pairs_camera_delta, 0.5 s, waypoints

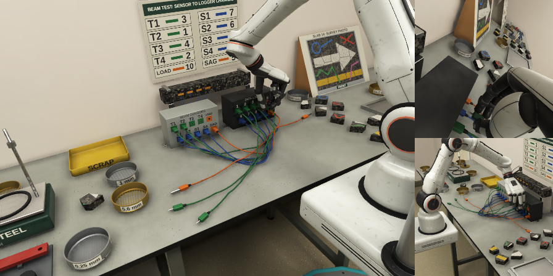R 239 -133 1101, 6 85 52, 91 -26 32, 9, tips 22 51 176, 33 81 178, 9 81 177, -14 61 80, -31 59 72. Base. Camera 539, -9 -87 -49

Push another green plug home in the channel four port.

position x=-6 y=-4 z=+12 rotation rx=-0.3 ry=-1.0 rz=-1.2 grip=-9 thumb thumb_x=+4 thumb_y=+29 thumb_z=-11 index index_x=-3 index_y=-15 index_z=-5 middle middle_x=-1 middle_y=-12 middle_z=-6 ring ring_x=-1 ring_y=+0 ring_z=+0 little little_x=+1 little_y=+0 little_z=+0 | base forward=+0 left=+0 turn_left=+0.0
